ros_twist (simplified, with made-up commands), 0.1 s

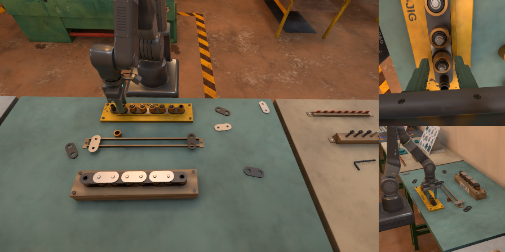R 308 -96 49, 0 0 -100, 100 1 0, 39. Base. Camera 837 140 626, -60 5 -80, 2 100 5

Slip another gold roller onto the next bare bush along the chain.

twist: {linear: {x: 0.002, y: -0.003, z: 0.016}, angular: {x: 0.00, y: 0.00, z: 0.00}}
gripper: {position: 0.039}
cmd_vel: {linear: {x: 0.000, y: 0.000}, angular: {z: 0.00}}
